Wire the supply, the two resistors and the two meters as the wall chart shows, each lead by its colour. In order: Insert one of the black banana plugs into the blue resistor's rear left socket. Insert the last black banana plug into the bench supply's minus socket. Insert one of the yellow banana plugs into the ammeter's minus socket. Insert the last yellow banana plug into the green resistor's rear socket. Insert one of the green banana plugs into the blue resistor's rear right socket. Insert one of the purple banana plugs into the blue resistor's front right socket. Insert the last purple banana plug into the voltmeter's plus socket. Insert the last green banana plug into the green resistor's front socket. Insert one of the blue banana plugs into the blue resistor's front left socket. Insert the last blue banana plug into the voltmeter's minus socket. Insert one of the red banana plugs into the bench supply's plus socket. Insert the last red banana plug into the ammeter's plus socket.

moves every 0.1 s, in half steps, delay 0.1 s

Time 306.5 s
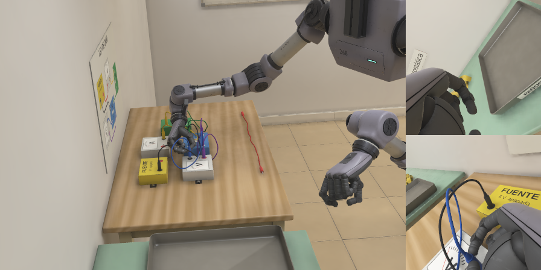C525 R475712668561554441422524442000t514534608i522554610m505545563r488543555l472541551e543662719 L575677515501590456596512525010t515471608i522436610m505457574r489460566l473462559e654682573

hold
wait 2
R503504500
hold
R504506502
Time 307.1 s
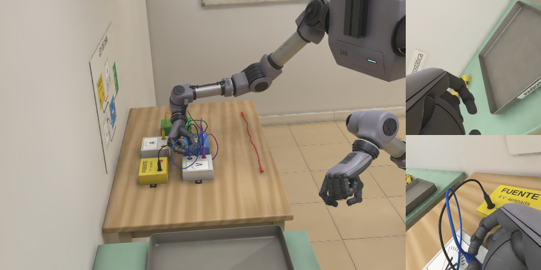C525 R475712668561554441422524442000t514534608i522554610m505545563r488543555l472541551e543662719 L575677515501590456596512525010t515471608i522436610m505457574r489460566l473462559e654682573

hold
R501508502
hold
R503504500
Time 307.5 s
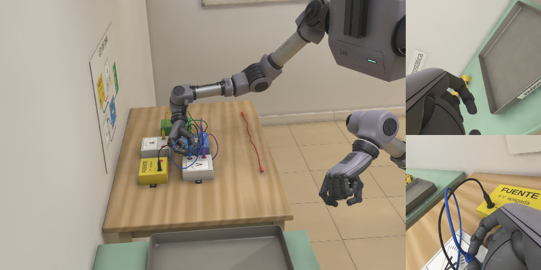C525 R475713669561554441422524442000t514534608i522555610m505545563r488543555l472541551e542662719 L575677515501590456596512525010t515471608i522436610m505457574r489460566l473462559e654682573

hold
hold
hold
R503502500
